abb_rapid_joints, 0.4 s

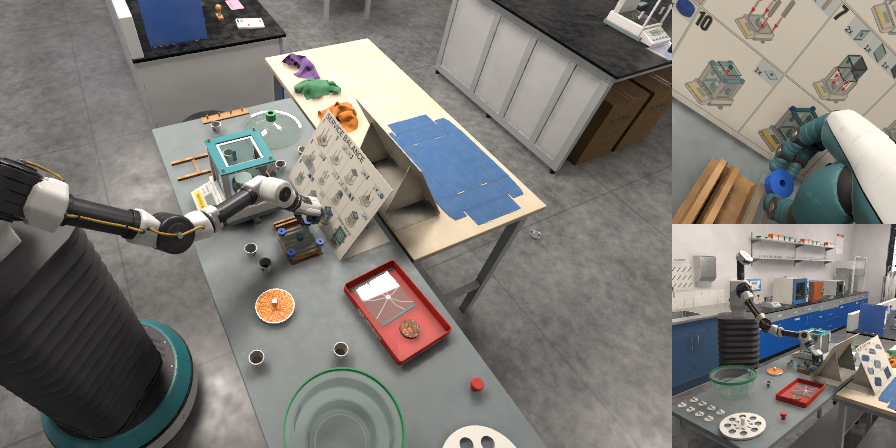R joints 29 33 51 10 -52 32, 511 -602 54, 0 0 -100, 71 -71 0, 18, tips 15 31 124, 24 64 125, 6 65 125, -9 40 58, -21 40 53. Torso joints 443. Base. Camera -341 -912 1123, 63 16 -76, 31 -95 6
MoveAbsJ [28.5,33.2,50.9,10.0,-51.6,32.2], vmax, fine, tool0;
g_MoveTo 18.4;
Set_thumb [15.1,31.1,124.2];
Set_index [23.8,64.0,125.1];
Set_middle [6.3,64.8,124.6];
Set_ring [-9.4,40.2,58.3];
Set_little [-21.2,39.8,53.0];
Set_torso [442.7];
Set_base [0.0,0.0,0.0];

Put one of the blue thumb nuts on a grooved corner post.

MoveAbsJ [30.9,36.0,61.2,16.9,-63.2,25.5], vmax, fine, tool0;
g_MoveTo 3.4;
Set_thumb [16.6,47.4,119.2];
Set_index [22.7,55.6,122.5];
Set_middle [6.2,58.3,122.1];
Set_ring [-10.4,41.5,56.9];
Set_little [-20.9,40.1,52.5];
Set_base [-0.1,-0.2,0.0];
